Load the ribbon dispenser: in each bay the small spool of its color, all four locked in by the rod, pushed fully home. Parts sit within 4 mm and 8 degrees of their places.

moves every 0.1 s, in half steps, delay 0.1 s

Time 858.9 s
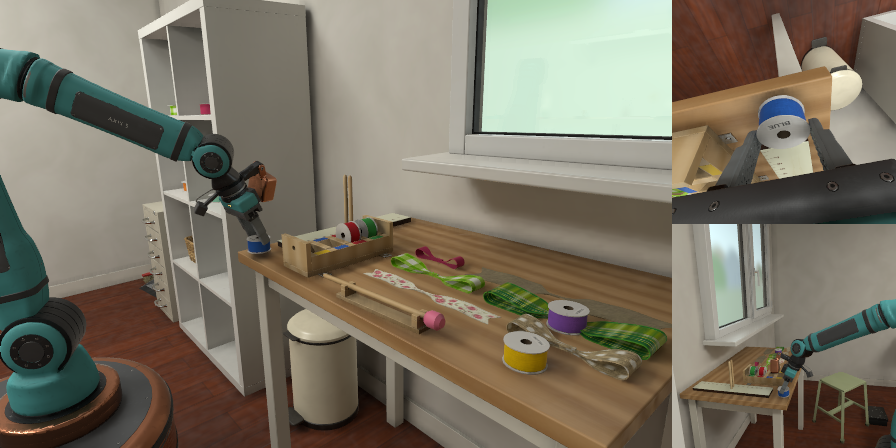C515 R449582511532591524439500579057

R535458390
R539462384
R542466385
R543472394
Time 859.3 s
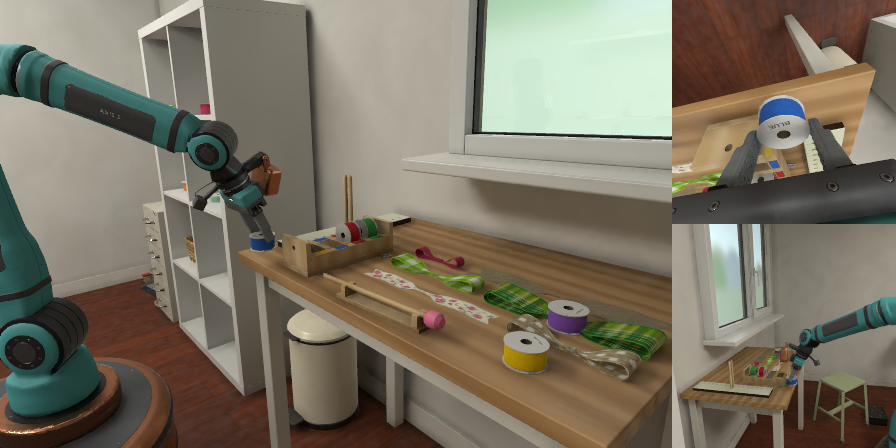C515 R455574491532591525439500579057

R545480410
R543488441
R540494470
R535492497500500500500
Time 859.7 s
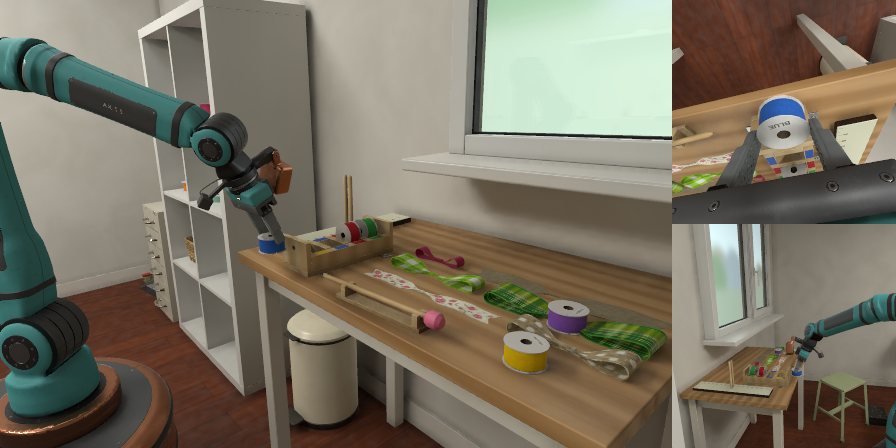C515 R463571477532591525439500579057

R528486511
R523478518
R520474517
R521472519
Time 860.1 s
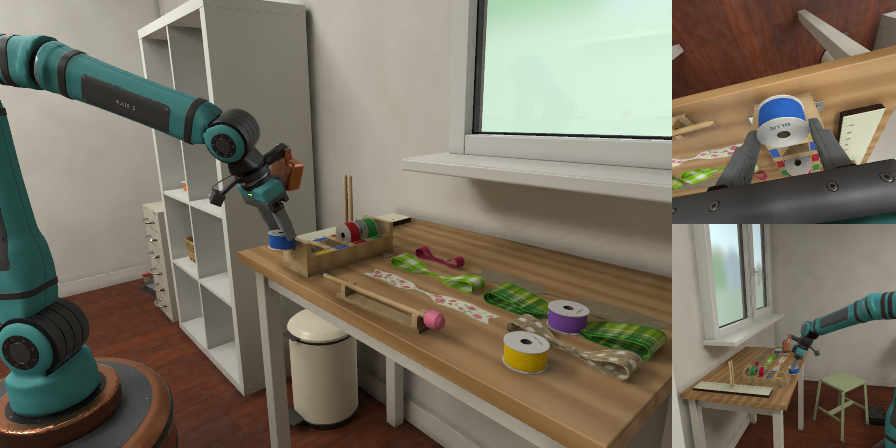C515 R468569478532591525439500579057

R524480519
R527488523
R528494524
R527496523
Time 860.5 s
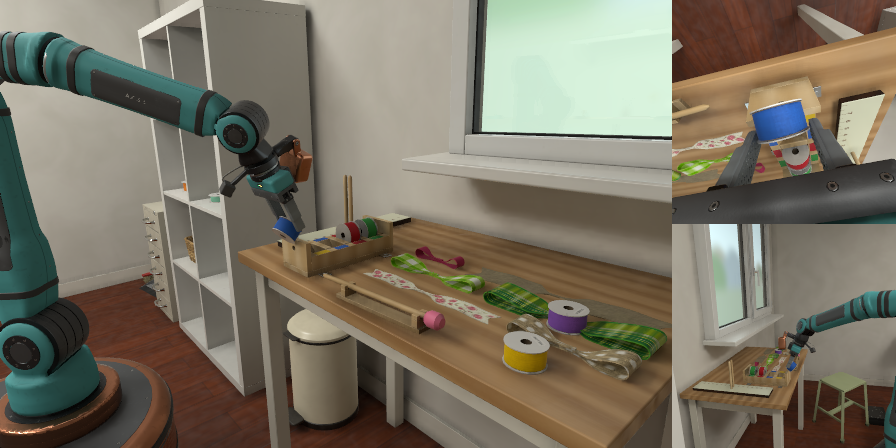C515 R473566482532591525439500579057

R527492523
R527484523
R530482527500500500500
R543492535495500506500
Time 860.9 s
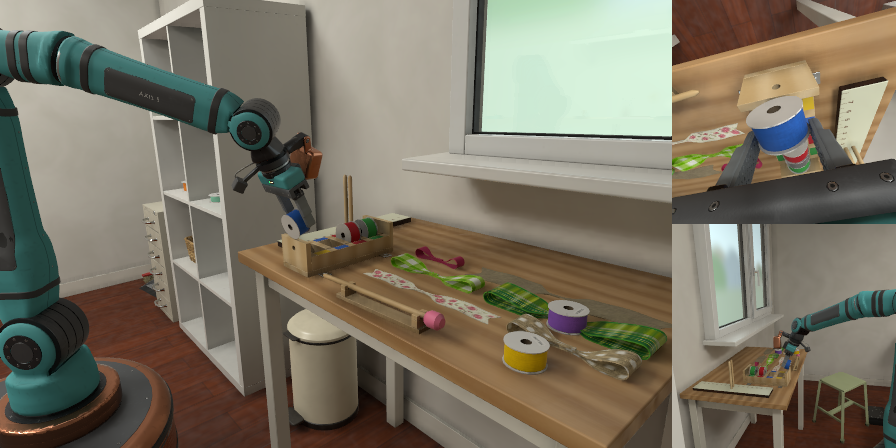C515 R478565486532591525439500579057

R557512547488500514500
R569530556484500519500
R569540556484500519500
R555534544487500517500
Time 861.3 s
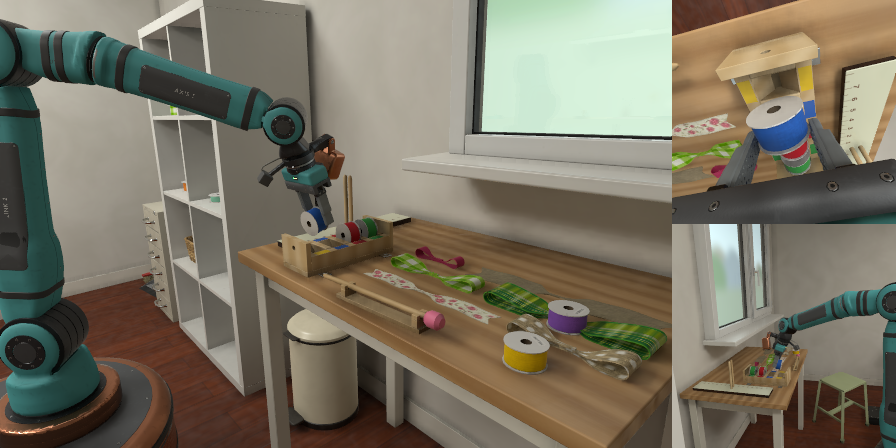C515 R489568494524595518439500579057

R534526530489500513500
R516512515
hold
hold
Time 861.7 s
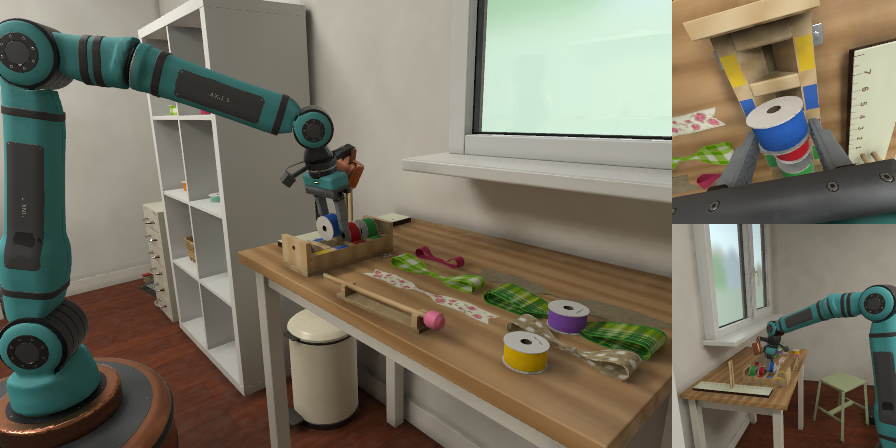C515 R496572499517598512439500579057

hold
R498500501496506505500
R498506501493512510500
R498516501491514512500
R498524501492510509500
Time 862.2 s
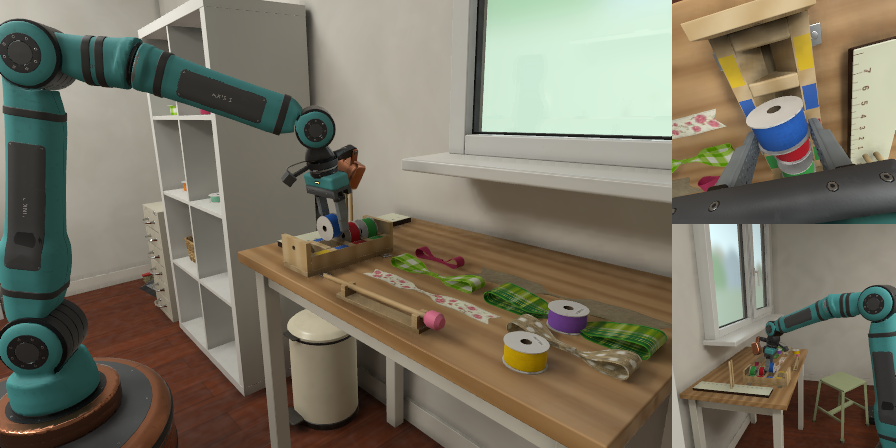C515 R496573499515598510442500581057

R497528500495506504500
R497528500
R497520500
R498512501500500500500
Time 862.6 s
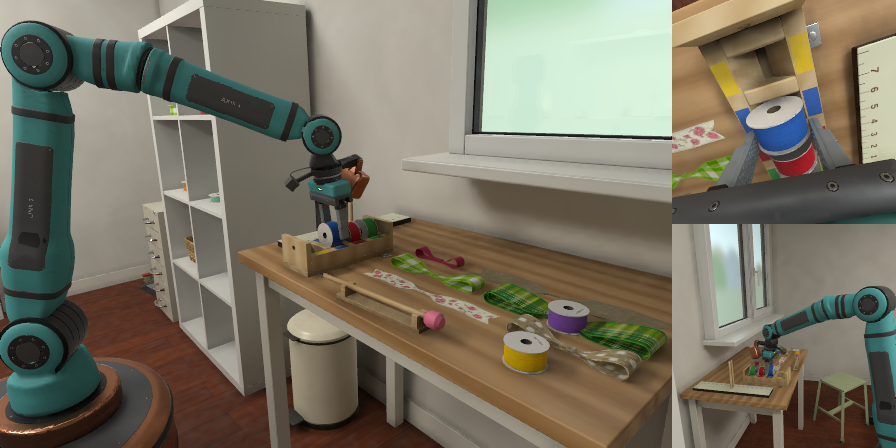C515 R496578499511599506446501584057

hold
R497500500500500500513
R497498500
hold
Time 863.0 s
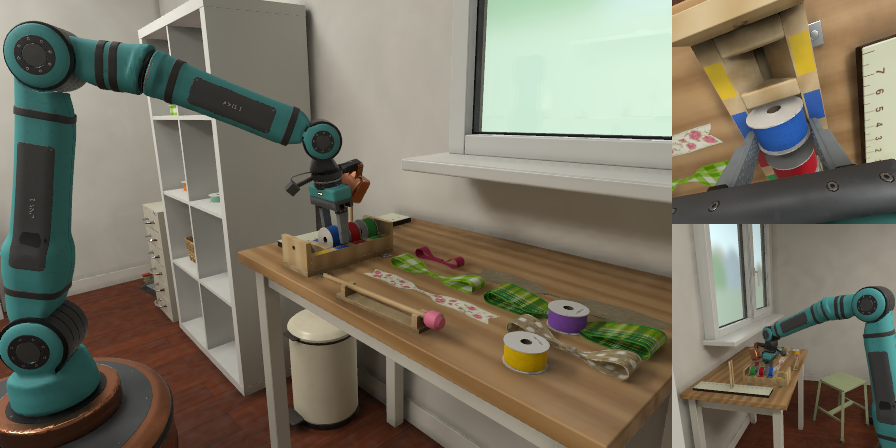C515 R496580499511599506446501584063

hold
hold
hold
R497472500500500500508
R500448497502500499500
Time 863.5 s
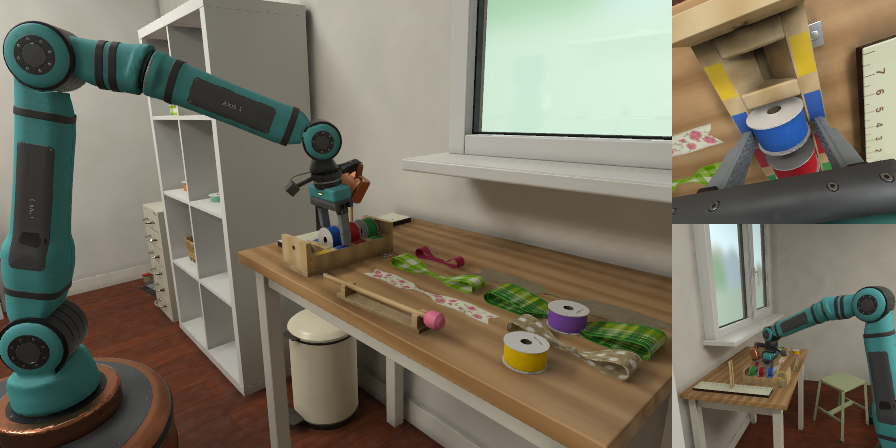C515 R496580499511599506446501584070

R510434483502498496500
R522440462505498494500
R539454432504498492500
R554464408506498491500
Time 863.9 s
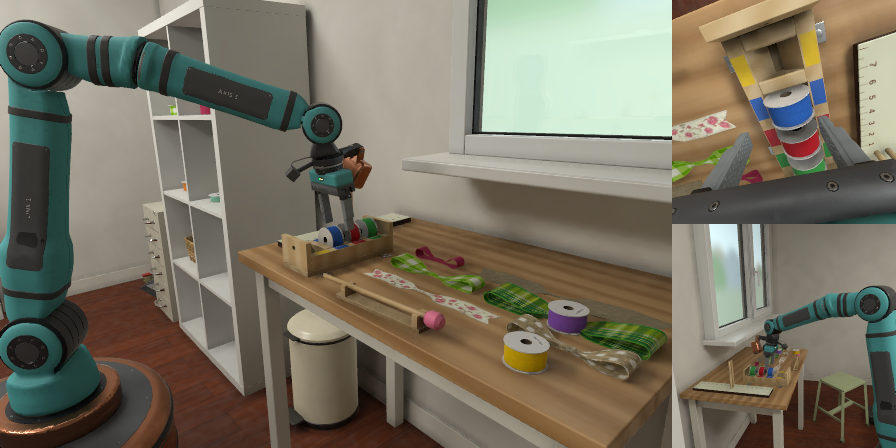C515 R498570495513599508445500584078

R562474392504498492500
R566482387505498494500
R565488385504498495500
R565492385504498495500
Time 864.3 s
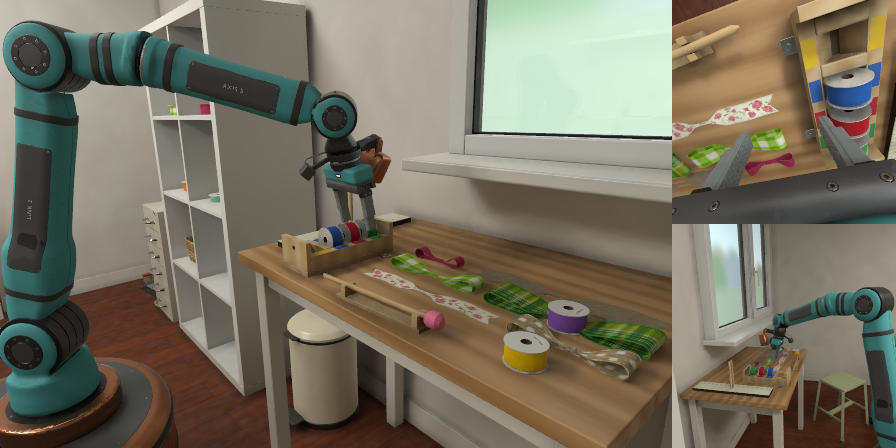C515 R509566476517598512444500583078

R565494385502498493500
R565496385502498493500
R566498384502498493500
R566500384
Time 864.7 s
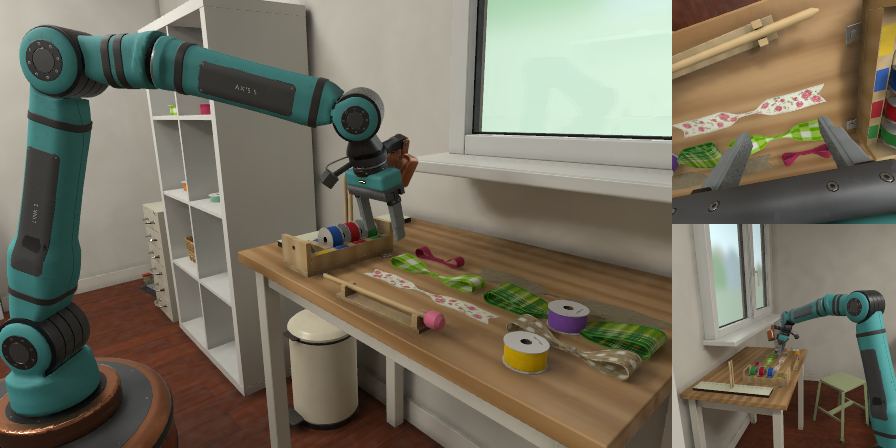C515 R521565455520597514443500582078

R565502383504498495500
R564504384502498493500
R564506384502498493500
R565506385502500493500
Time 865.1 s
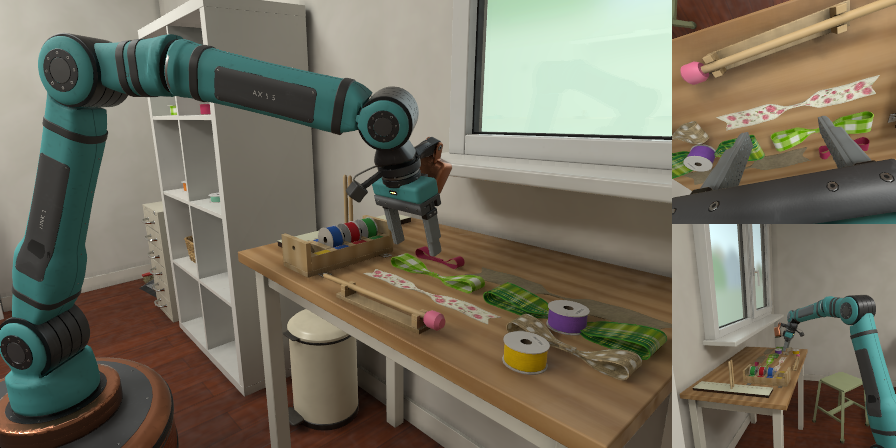C515 R533566434523596517442500581078

R566508387504500495500
R565510385504498495500
R565512385504498495500
R565514385502498493500
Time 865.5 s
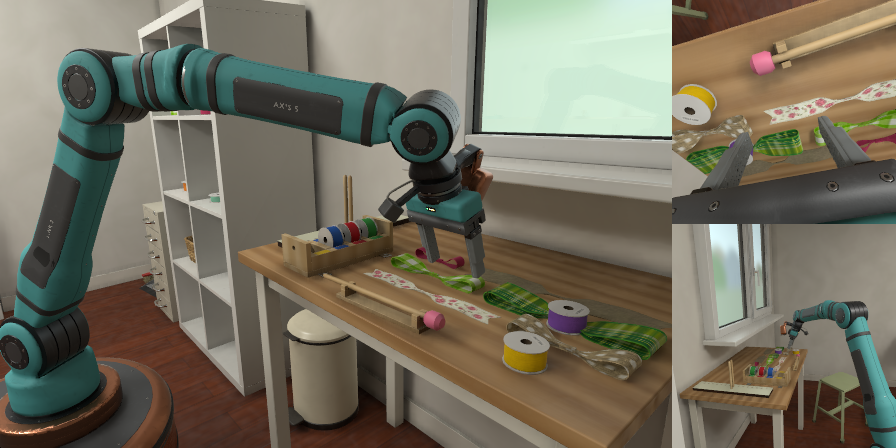C515 R545568414526595519441499581078

R564516388504498492500
R562518392504498492500
R553524407506498491500
R541526428506498491500
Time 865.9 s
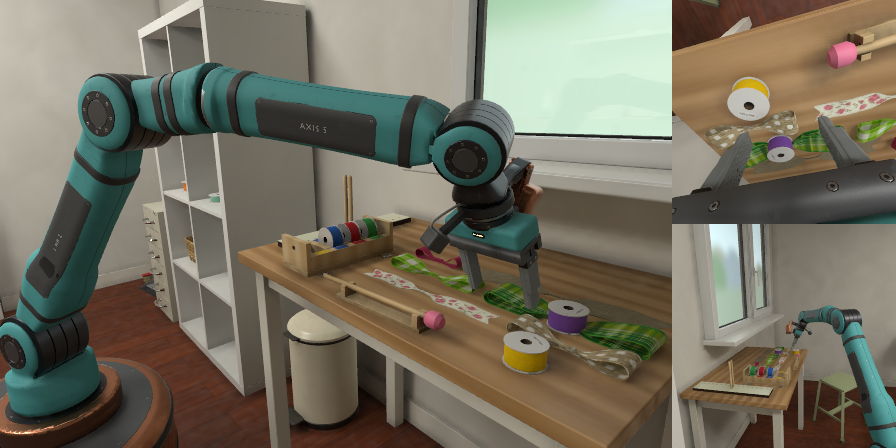C515 R556572394529593522440500580078

R524518458
hold
R500498497
hold
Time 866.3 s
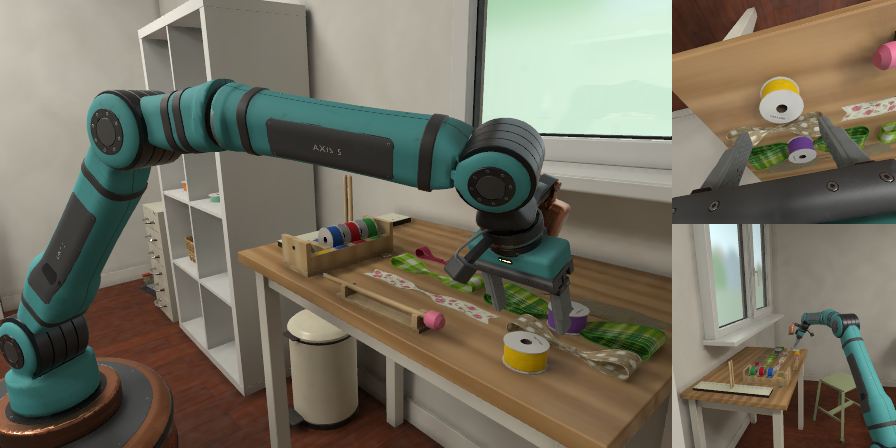C515 R561575386532591525439500579078

hold
R498510501
R500522503
R500536503
R497538502
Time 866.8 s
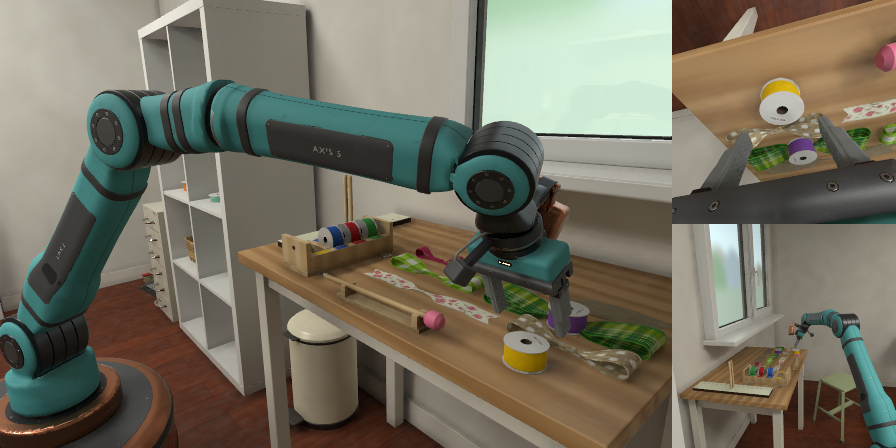C515 R561577386532591524439500580078

R497534502
R497528500
R498520501
R497512500
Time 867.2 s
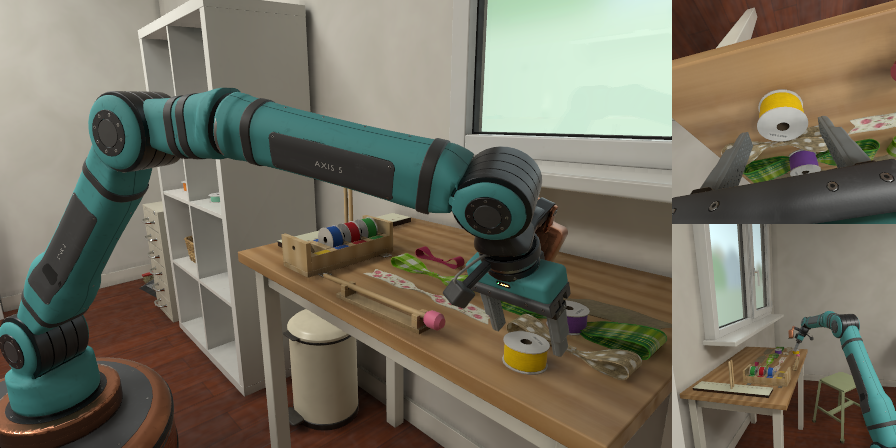C515 R561584386532591524439500580078

hold
hold
hold
R498496501500500500477
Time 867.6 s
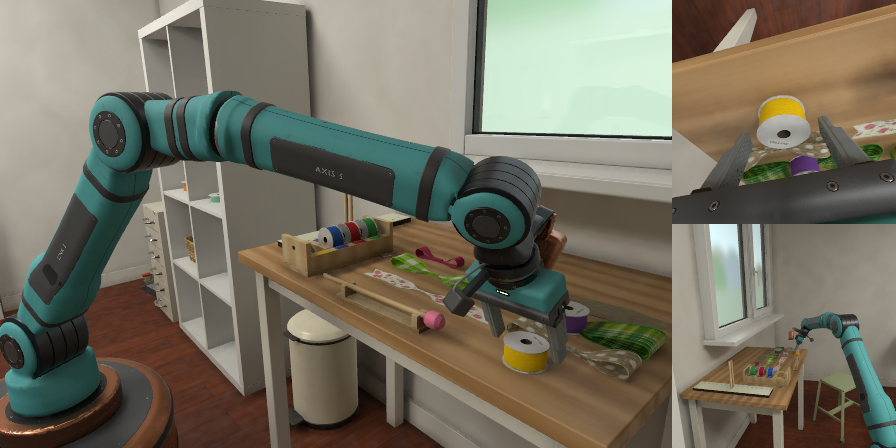C515 R561586386532591524439500580078

hold
hold
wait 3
R497480500
R498462501
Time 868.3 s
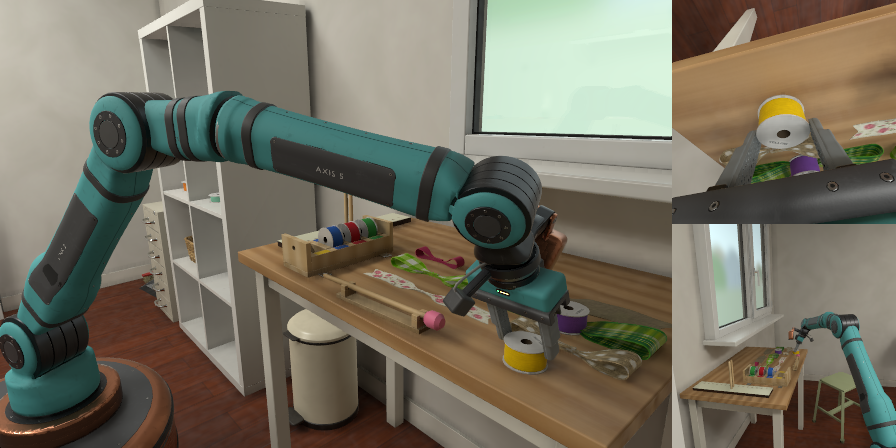C515 R561586386532592524439500580057

R497440502
R489432508
R465442526
R440458547
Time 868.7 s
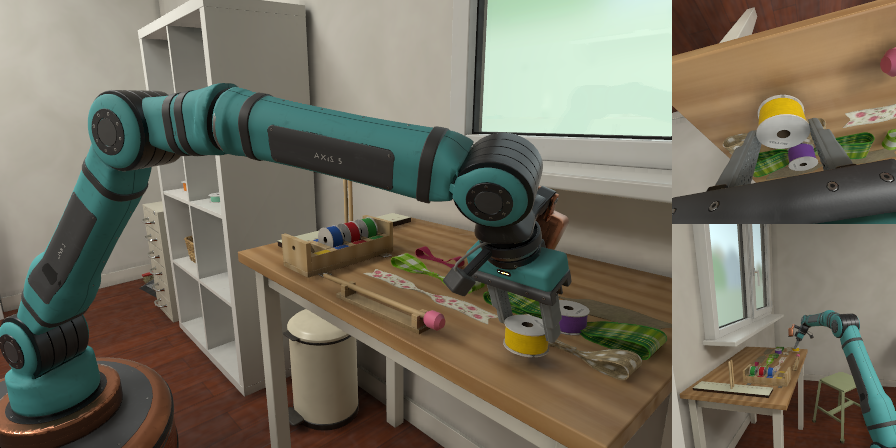C515 R560578387532592524439500580057

R414474568
R402482579
R396486584
R394488585
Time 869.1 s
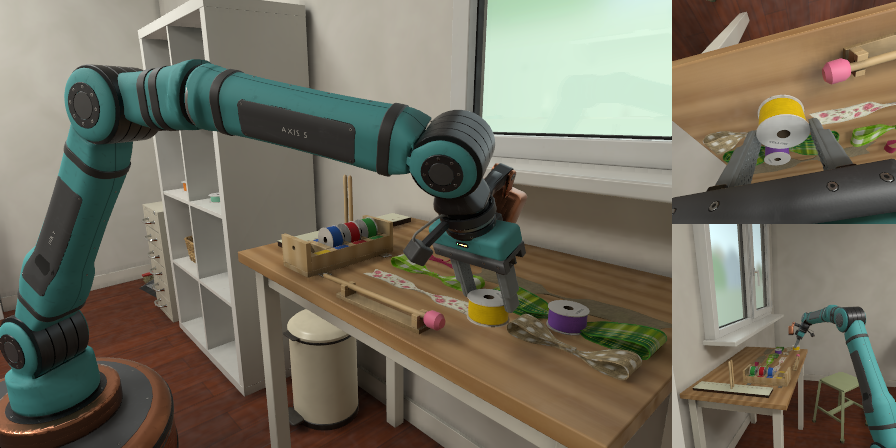C515 R548573397532591524439500580057

R394490585
R394490588
R395492587
R395492587
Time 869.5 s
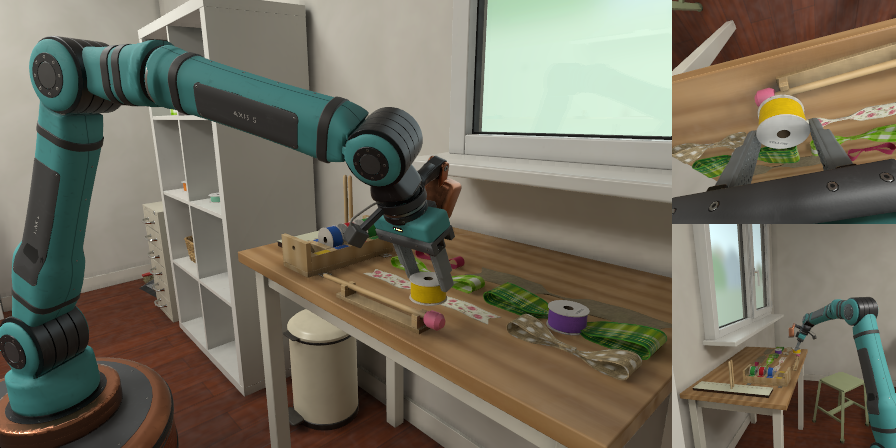C515 R530571413533591524439500580057

R395494587
R395494587
R395494587
R395494587
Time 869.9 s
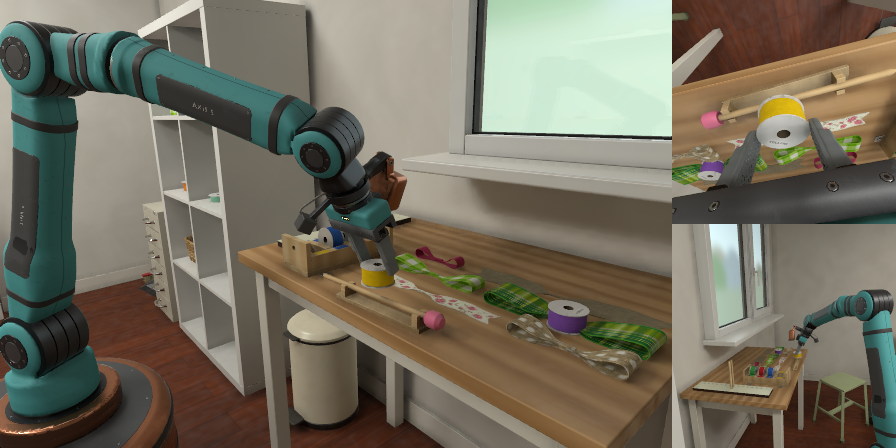C515 R512571429533591524440500580057

R395496587
R396496589
R398498590
R398496590
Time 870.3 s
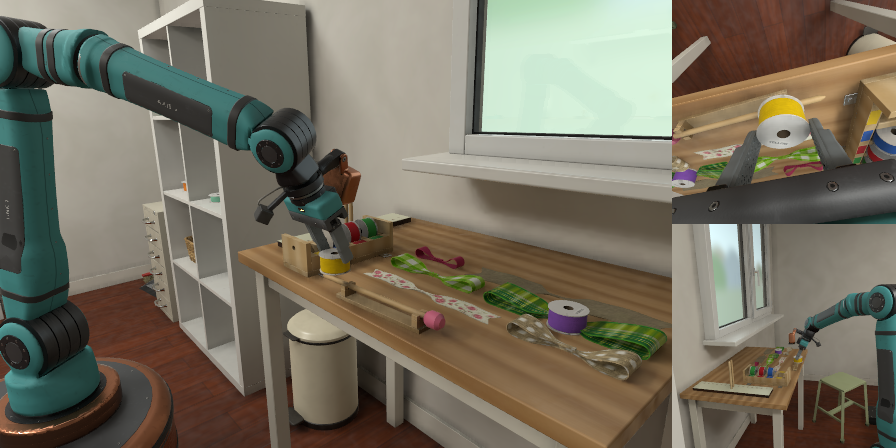C515 R494571445533591524440501580057

R398498590
R400498591
R408500587
R420500581
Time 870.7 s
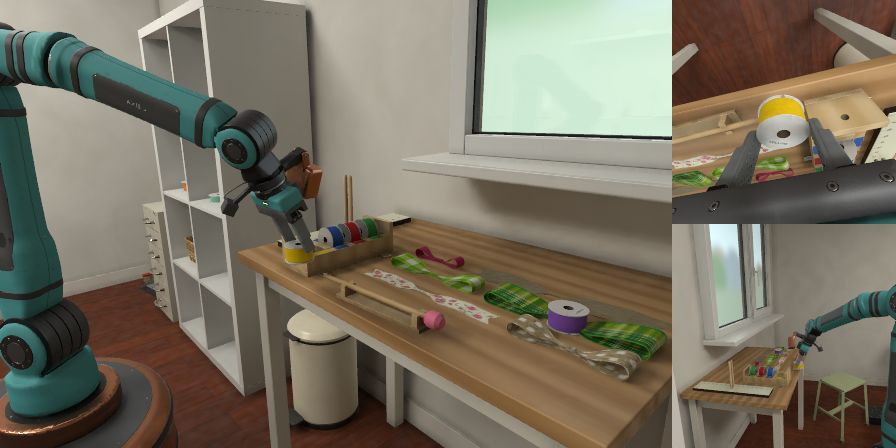C515 R476571461532591524440501580057

R445502567
R470500554
R498494538
R513486528
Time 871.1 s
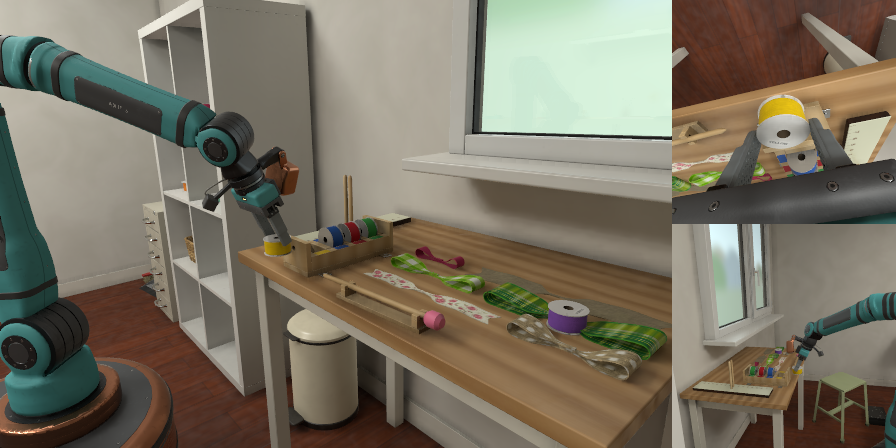C515 R465571474532592524440501580057

R523478521
R523472518
R524474519502500499500
R525480521
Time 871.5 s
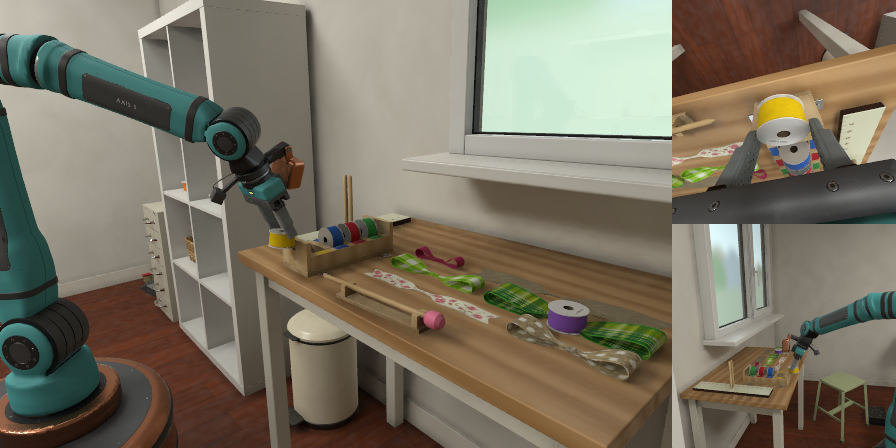C515 R469569478532592524439500580058

R528488524
R529494526
R528494524
R527490523
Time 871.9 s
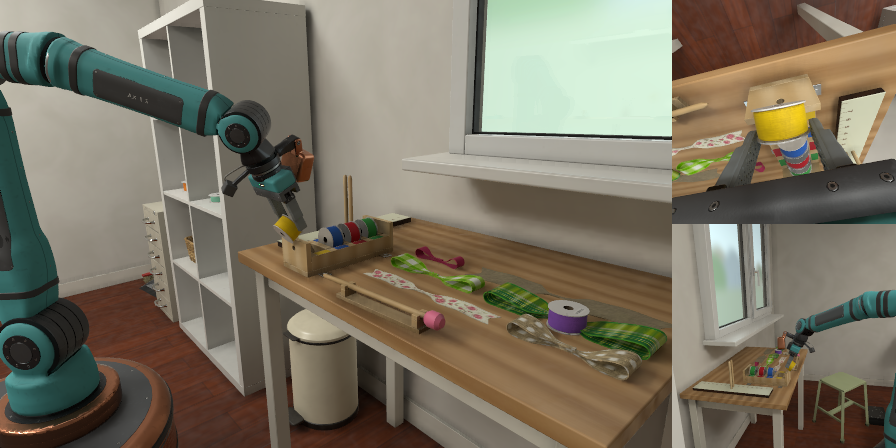C515 R474566482532591525439500580058

R527484523498500501500
R529486526498500504500
R532506526489500513500
R532532526484500522500
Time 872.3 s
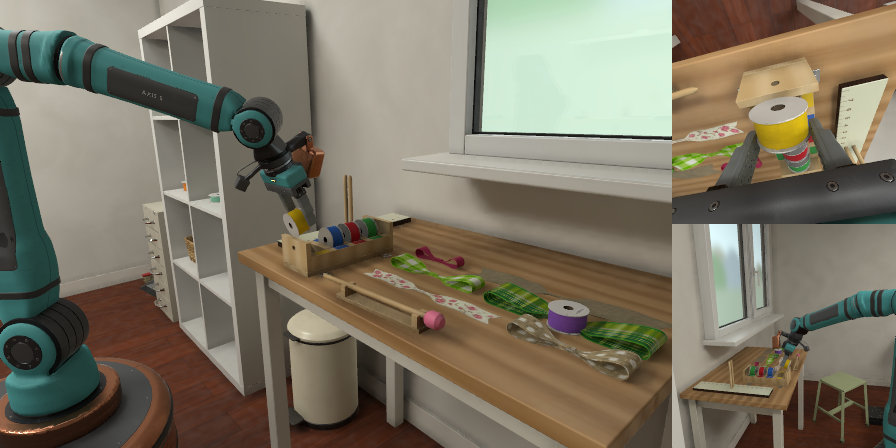C515 R479564486531592524439500580057

R525546521481500524500
R519540516484500519500
R508522507490500510500
R501508504
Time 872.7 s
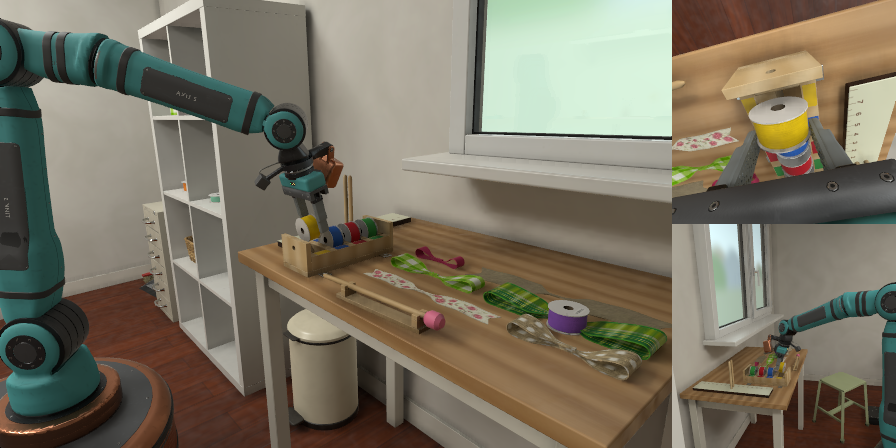C515 R485571490519597515440500580057

hold
hold
hold
R497500500496496508500
R498504501491492514500
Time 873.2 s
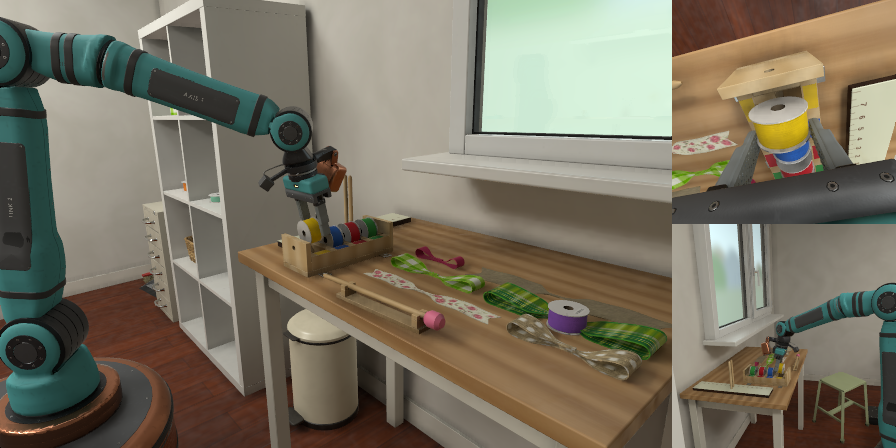C515 R485572491517598513439500580057

R500516503487490517500
R500526503489492513500
R498528501
R498528501
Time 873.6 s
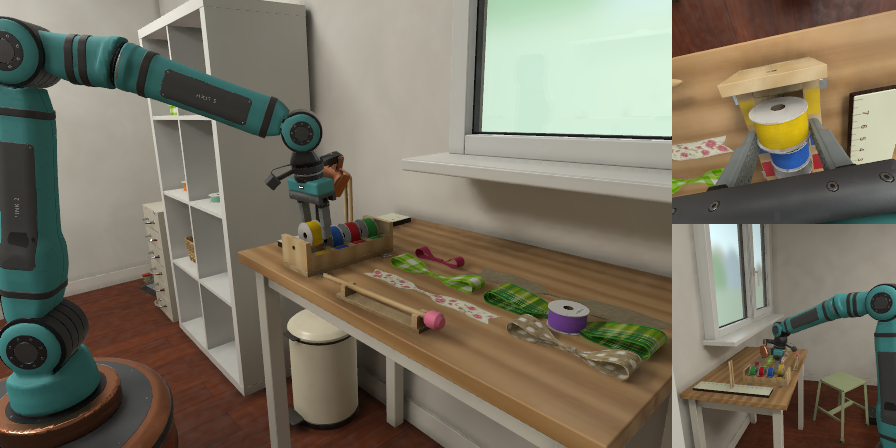C515 R485575491508599508436500577057

R498520501
R496514501
hold
R497500500500500500513
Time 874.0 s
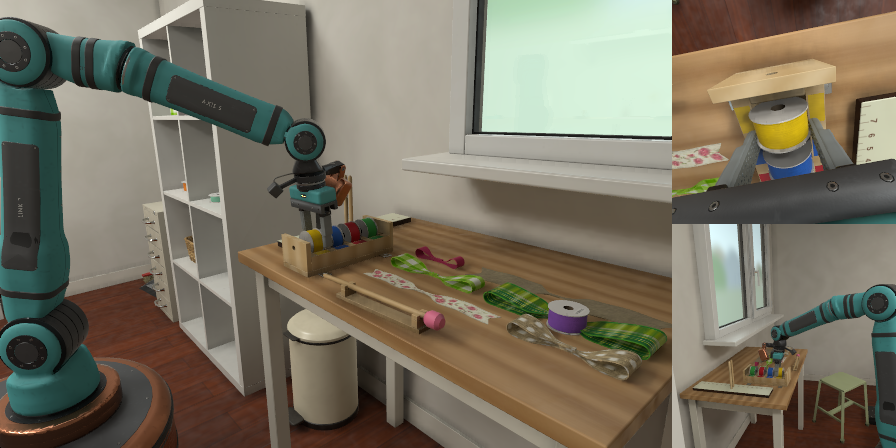C515 R485580491507600507435499576057

hold
hold
hold
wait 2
R497474500
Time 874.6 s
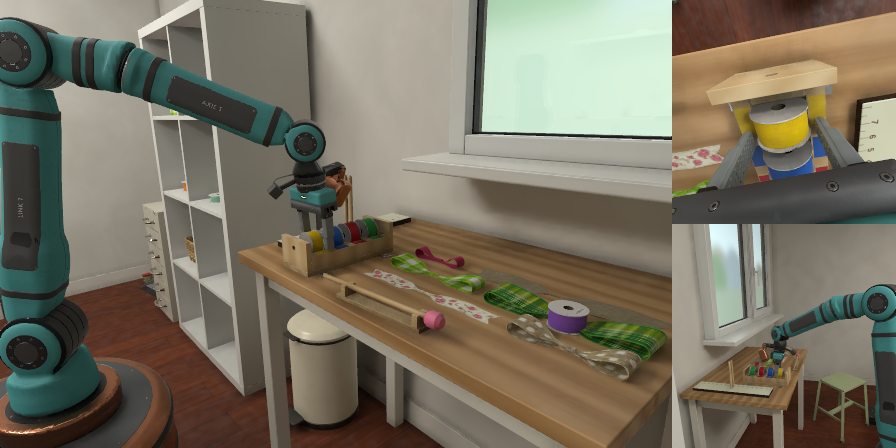C515 R485580491507600507435499576070

R499450498500496500500
R503438490502484499500
R509446481503468498500
R521460465505460496500
